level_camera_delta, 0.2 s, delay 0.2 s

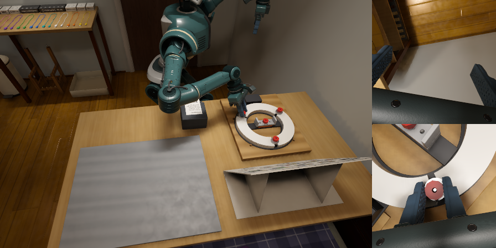R 283 717 695, 40 88 -25, -52 0 -85, 24. L 395 527 1170, 0 100 0, 27 0 96, 110. Base. Camera 792, 1 76 65, 100 -1 0

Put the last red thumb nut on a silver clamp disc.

R499500500499500501515 L500500500 B500500500
